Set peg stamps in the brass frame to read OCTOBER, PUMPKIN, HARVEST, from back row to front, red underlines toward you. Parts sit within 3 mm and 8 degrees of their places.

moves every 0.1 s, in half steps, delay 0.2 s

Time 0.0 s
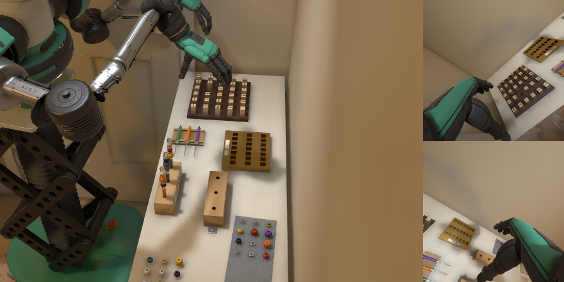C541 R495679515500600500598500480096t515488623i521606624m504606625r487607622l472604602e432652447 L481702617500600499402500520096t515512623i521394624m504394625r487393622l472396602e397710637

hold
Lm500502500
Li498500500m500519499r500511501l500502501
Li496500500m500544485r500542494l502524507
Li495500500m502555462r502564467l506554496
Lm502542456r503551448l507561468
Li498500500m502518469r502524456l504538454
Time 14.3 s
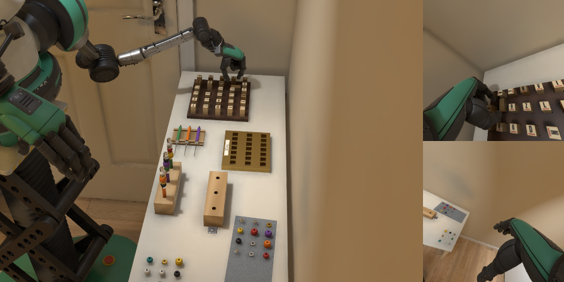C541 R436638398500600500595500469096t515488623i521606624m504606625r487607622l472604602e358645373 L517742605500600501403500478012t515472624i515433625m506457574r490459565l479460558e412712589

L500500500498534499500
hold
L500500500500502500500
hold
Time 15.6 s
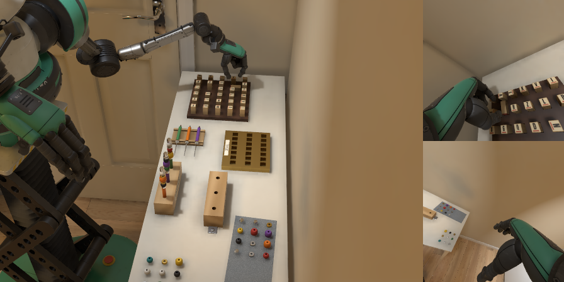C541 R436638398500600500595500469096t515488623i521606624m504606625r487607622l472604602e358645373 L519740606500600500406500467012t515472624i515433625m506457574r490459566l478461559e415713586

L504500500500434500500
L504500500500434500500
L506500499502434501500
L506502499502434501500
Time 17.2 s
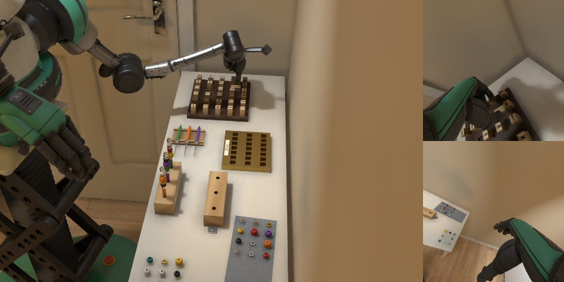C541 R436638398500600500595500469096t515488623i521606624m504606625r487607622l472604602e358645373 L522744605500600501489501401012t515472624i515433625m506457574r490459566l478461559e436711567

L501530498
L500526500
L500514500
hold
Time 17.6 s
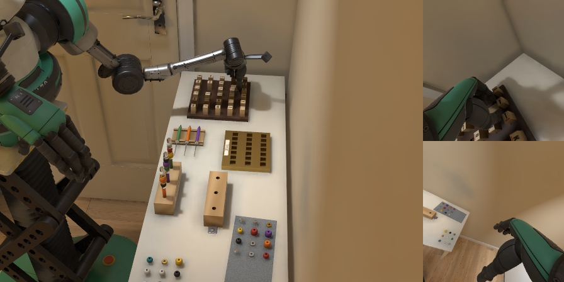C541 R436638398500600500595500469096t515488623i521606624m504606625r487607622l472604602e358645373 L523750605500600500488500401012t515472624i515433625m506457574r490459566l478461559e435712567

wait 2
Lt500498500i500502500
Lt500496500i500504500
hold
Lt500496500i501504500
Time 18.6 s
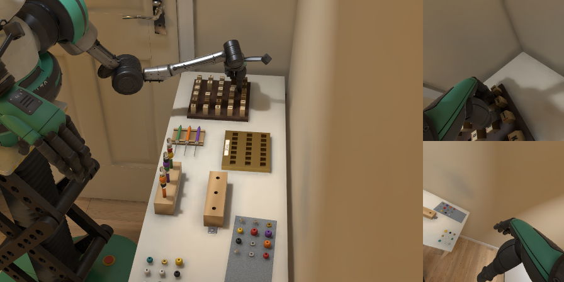C541 R436638398500600500595500469096t515488623i521606624m504606625r487607622l472604602e358645373 L523750605500600500488500401005t515467624i516438626m506457574r490459566l478461559e435712567

Lt501490497i501510497m500500497r500500497l501499498
Lt501486496i502513496
Li502512496m500500497r500500497l501499497
L500492500t501487496i502512496m500500497r500500497
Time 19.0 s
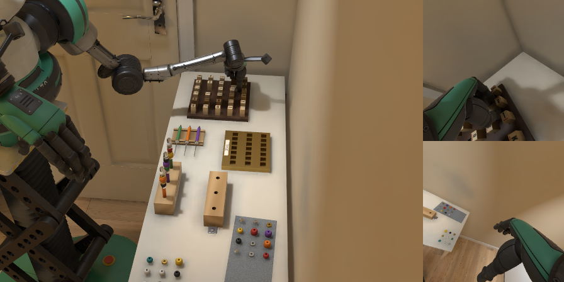C541 R436638398500600500595500469096t515488623i521606624m504606625r487607622l472604602e358645373 L523750605500600500488500401003t515467624i516440625m506457572r490459564l479460558e435712567

L500480500m500500497l500500498
L500458500m500500497r500500497l500500498
L502442501497502501500m500500497l500500498
L510440499497514501500m500500497r500499497l500499498
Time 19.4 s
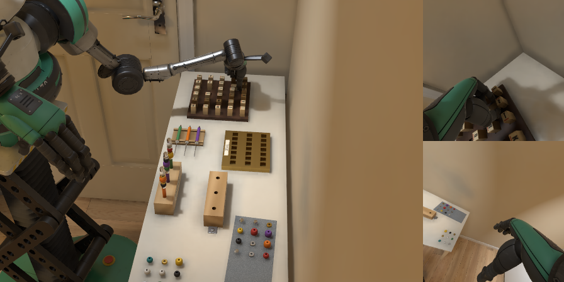C541 R436638398500600500595500469096t515488623i521606624m504606625r487607622l472604602e358645373 L523748605500600500488500401003t515466624i516440625m506456569r490459561l479460555e435712567

L518450495500528500500
L527468491500544500500m500500497r500499497l500499498
L531484491500554500500
L531494491500560500500e485500531
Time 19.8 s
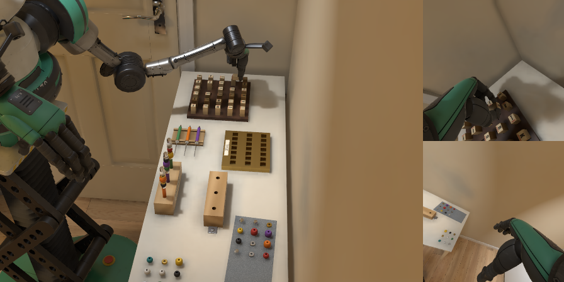C541 R436638398500600500595500469096t515488623i521606624m504606625r487607622l472604602e358645373 L525737604500600500475500403003t515466624i516440625m506456566r490459558l478459553e436710569

L526496493500562500500m500499499r499499499l500500499
L523498493500562500500
L525498494499562497500
L526502493499562497500
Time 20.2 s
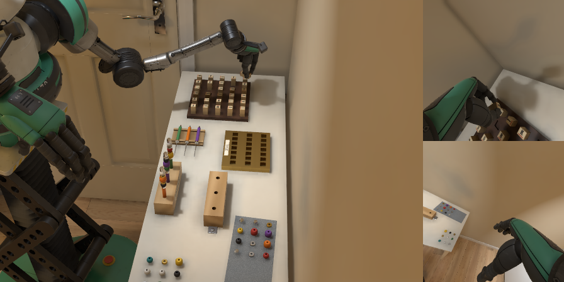C541 R436638398500600500595500469096t515488623i521606624m504606625r487607622l472604602e358645373 L531736603499600500437499422003t515466624i516440625m506456563r490458556l478458551e434710575

L530506490498562499500
L530520490500554500500
L529534492498544499500
L518554495498526499500
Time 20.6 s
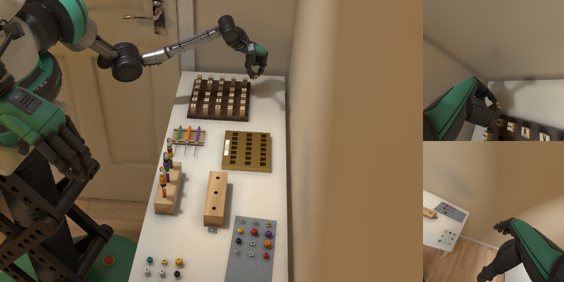C541 R436638398500600500595500469096t515488623i521606624m504606625r487607622l472604602e358645373 L537737601499600500410499456003t515466624i516440625m506455563r490458556l478459551e434708580

L507564500
L500556500
L500536500
L498518499
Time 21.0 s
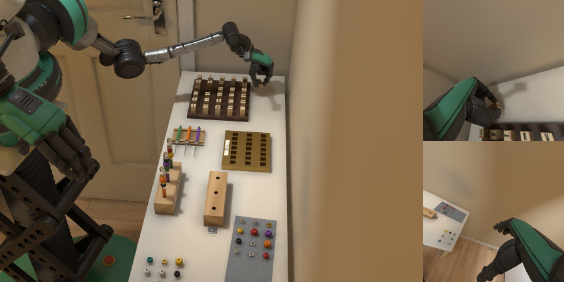C541 R436638398500600500595500469096t515488623i521606624m504606625r487607622l472604602e358645373 L540747600499600499404499471003t515466624i516440625m506455563r490458556l478459551e434708580

hold
hold
hold
L500504500
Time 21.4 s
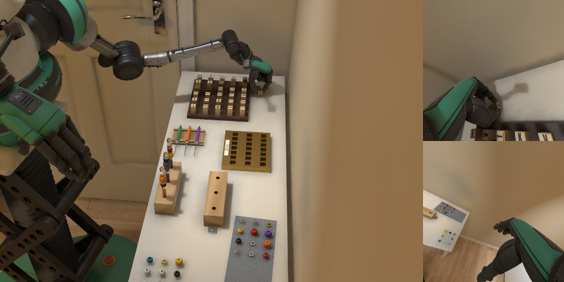C541 R436638398500600500595500469096t515488623i521606624m504606625r487607622l472604602e358645373 L540751600499600499404499471003t515466624i516440625m506455563r490458556l478459551e434708580

L500510500
L500514500
L500514500
L500512500
L500510500
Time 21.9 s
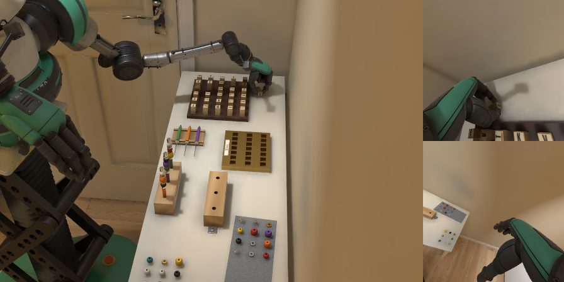C541 R436638398500600500595500469096t515488623i521606624m504606625r487607622l472604602e358645373 L540753600499600499404499471003t515466624i516440625m506455563r490458556l478459551e434708580

L500508500
hold
Lt502487496r500499500
hold
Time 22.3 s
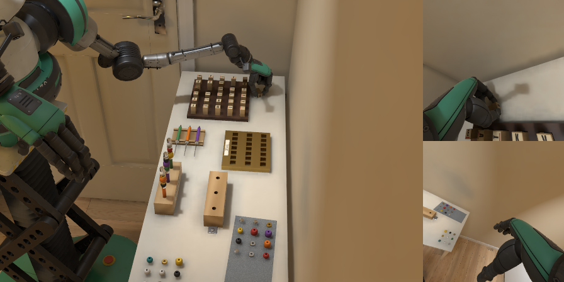C541 R436638398500600500595500469096t515488623i521606624m504606625r487607622l472604602e358645373 L540754600500600499404500471003t515466624i516440625m506455563r490458556l478459551e434708579

Lt502490497i501509497
Lt500497499i500503499r500501500
Lt500501500i500499500
Lt500501500i500499500
Lt500502500i500498500
Lt500502500i500497500
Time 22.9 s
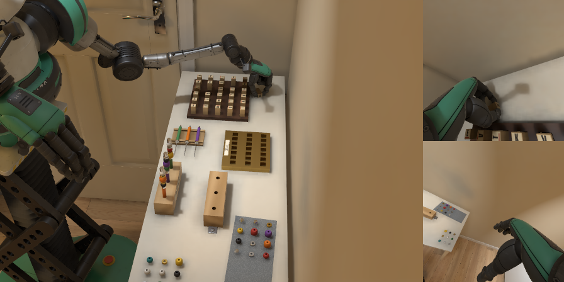C541 R436638398500600500595500469096t515488623i521606624m504606625r487607622l472604602e358645373 L540755600499600499404499471006t515468624i516439625m506455563r490458556l478459551e434708579

Lt500505500i500493500m500500502r500500501l500501501
Lt500507500i499492500m500501505r500502503l501502503
Lt500507500i499491500m500501504r500501506l501502505
Lt500506500i499493501m500500506r500501504l501501503
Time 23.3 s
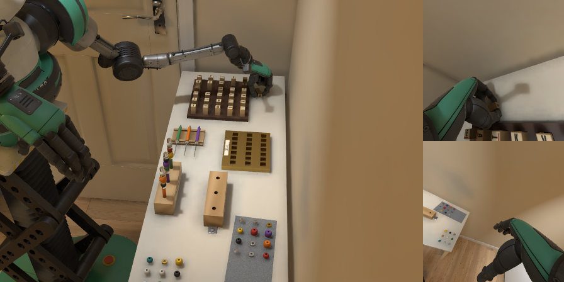C541 R436638398500600500595500469096t515488623i521606624m504606625r487607622l472604602e358645373 L540755600499600499404499471012t515472624i516434625m506456565r490459557l478460552e434708579

Li499495501m500500506r500500503l500500502
Lt500496500i500500501m500500506r500500505l500500504
L499498502t501489499i501507499m500500501r500500502l501500502
L500486500t501484497i501513497m500500497r500499498l501499499
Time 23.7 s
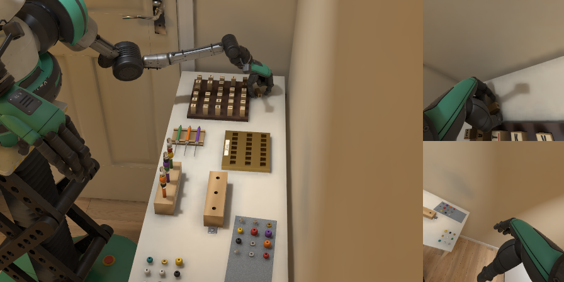C541 R436638398500600500595500469096t515488623i521606624m504606625r487607622l472604602e358645373 L540755600499600499404499471019t515477624i515429625m506457573r490460563l478461556e434708579

L500468500i501513497r500500497
L500450500t499507501i499496501m500500502r500500502l500500502
L500444500503500499500t499511502i499492502m500500502r500500502l500501503
L501460498511500502500t499512502i499491502m500500502r500500502
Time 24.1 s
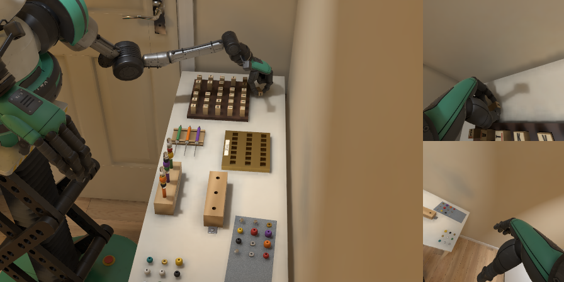C541 R436638398500600500595500469096t515488623i521606624m504606625r487607622l472604602e358645373 L540749600499600499404499470005t515467623i516437624m507457570r490459562l479460556e434708580

L502480497519500507500t500504501i500497501m500500502r500500502l500500501
L503496495527498510500
L504500493533498511500i500502500
L503502492536500511500
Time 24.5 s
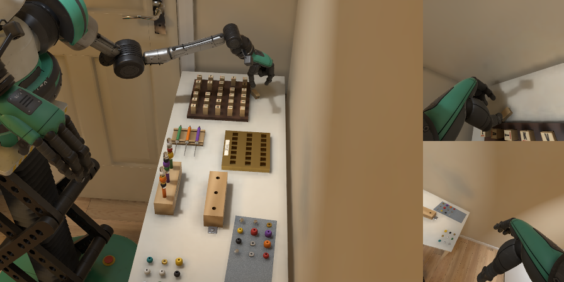C541 R436638398500600500595500469096t515488623i521606624m504606625r487607622l472604602e358645373 L540744600496599511405499470018t515476625i515430626m507457574r490459566l478461559e435707580

L500500493536500511500t500499500
L500502496536500511500
L502504494535498512500
L502502494535498512500
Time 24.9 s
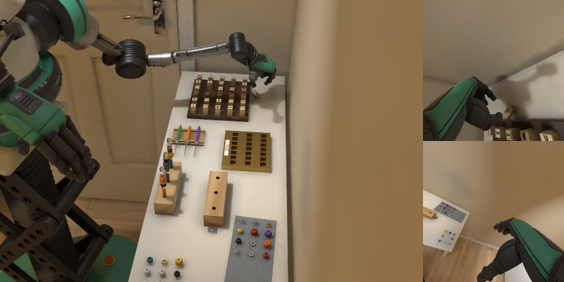C541 R436638398500600500595500469096t515488623i521606624m504606625r487607622l472604602e358645373 L540744600488593536405500469016t515475625i515431626m507457574r490459566l478461559e438706578

L502502494533500511500
L502504494533500511500
L502506494533500511500
L500508496526500507500
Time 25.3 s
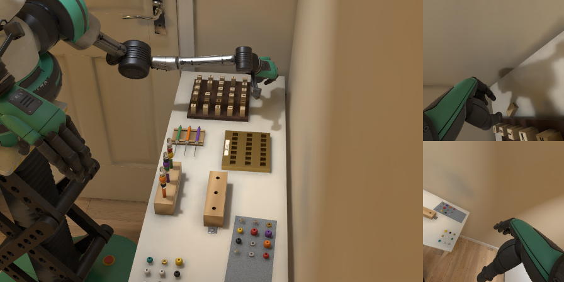C541 R436638398500600500595500469096t515488623i521606624m504606625r487607622l472604602e358645373 L540744600481580557405500469016t515475625i515431626m507457574r490459566l478461559e442704575

L501510498517500503500
L500508500508500503500
hold
hold
